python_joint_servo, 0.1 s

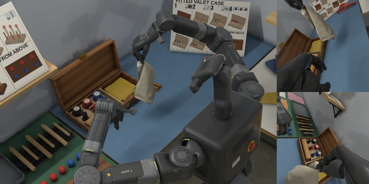R joints 104 35 -62 93 88 -87 17, 515 -97 327, 0 0 -100, 74 67 0, 0, tips 14 46 125, 25 47 124, 7 50 127, -10 43 56, -22 41 51. L joints 100 60 -81 120 95 -63 6, 429 157 182, 0 1 -100, -57 82 1, 33, tips 15 -23 124, 24 -71 125, 7 -70 125, -10 -40 66, -21 -39 59. Torso joints 231. Base. Camera -484 926 1496, 51 -51 -69, -73 -68 -5
right.servo_j([1.819, 0.607, -1.074, 1.626, 1.531, -1.522, 0.303])
right.gripper.move(0.000)
right.move_thumb(0.014, 0.046, 0.125)
right.move_index(0.025, 0.047, 0.124)
right.move_middle(0.007, 0.050, 0.127)
right.move_ring(-0.010, 0.043, 0.056)
right.move_little(-0.022, 0.041, 0.051)
left.servo_j([1.751, 1.055, -1.417, 2.095, 1.652, -1.107, 0.104])
left.gripper.move(0.033)
left.move_thumb(0.015, -0.023, 0.124)
left.move_index(0.024, -0.071, 0.125)
left.move_middle(0.007, -0.070, 0.125)
left.move_ring(-0.010, -0.040, 0.066)
left.move_little(-0.021, -0.039, 0.059)
torso.move(0.231)
base.move(0.000, 0.000, 0.000)

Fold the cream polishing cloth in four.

right.servo_j([1.813, 0.602, -1.064, 1.622, 1.556, -1.525, 0.267])
right.move_thumb(0.019, 0.075, 0.110)
right.move_index(0.019, 0.034, 0.119)
right.move_middle(0.004, 0.033, 0.117)
right.move_ring(-0.010, 0.044, 0.056)
right.move_little(-0.021, 0.041, 0.052)
left.gripper.move(0.032)
left.move_middle(0.006, -0.071, 0.125)
left.move_little(-0.021, -0.039, 0.060)
